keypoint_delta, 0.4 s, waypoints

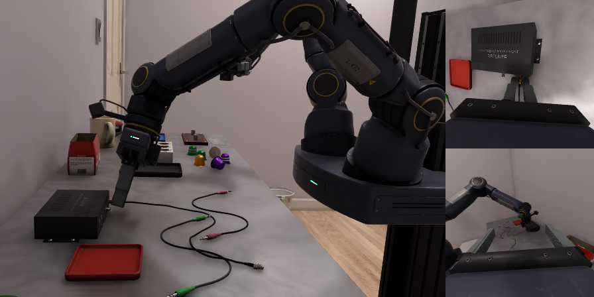R -14 -16 1087, -27 7 -96, -96 -1 27, 110. L -172 235 710, -20 91 -37, -13 35 93, 14. Camera 1058, 1 18 98, 100 -6 0

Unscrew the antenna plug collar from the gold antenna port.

R500500501500500499500500499 L491541558515434381512402405
